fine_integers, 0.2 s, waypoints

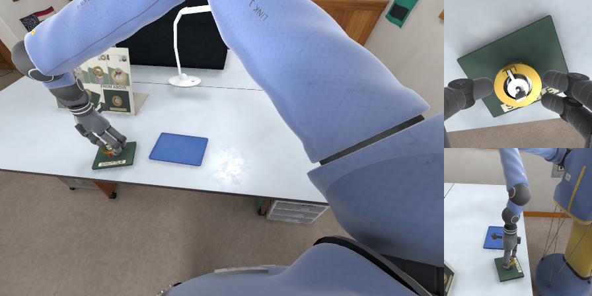R 693 288 59, 0 0 -100, -55 -84 1, 58, tips 0 -41 166, 15 39 167, -15 40 168. Base. Camera 132 -20 611, 62 -16 -77, -25 -97 0
69276,28823,5869,30054,-8970,-24,5784,0,-4086,16626,1517,3850,16698,-1517,4046,16769,0,0,0

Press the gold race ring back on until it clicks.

69307,28854,7833,30138,-8995,89,6376,0,-4486,17423,1517,4050,17398,-1517,4246,17469,-1,3,0
